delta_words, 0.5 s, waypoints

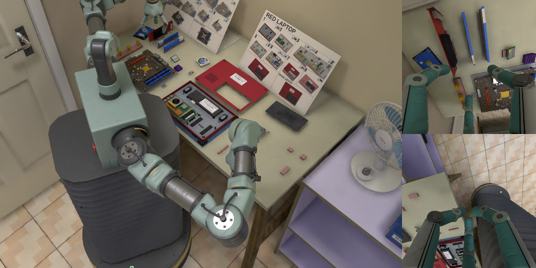R 140 1146 712, 0 100 0, -100 0 2, 14, tips 0 -15 146, 13 7 146, -13 7 147. L -204 1219 1599, 0 100 -1, 87 -1 -49, 79, tips 0 47 147, 41 -24 146, -41 -24 147. Base. Camera 2136, 1 79 61, 100 -1 0

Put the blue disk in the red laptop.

R right 0 tipaway 0 open 1t500500500i500500500m500500500 L left 77 down 45 away 95 ccw 30 close 1t500500500i500500500m500500500 B500500500
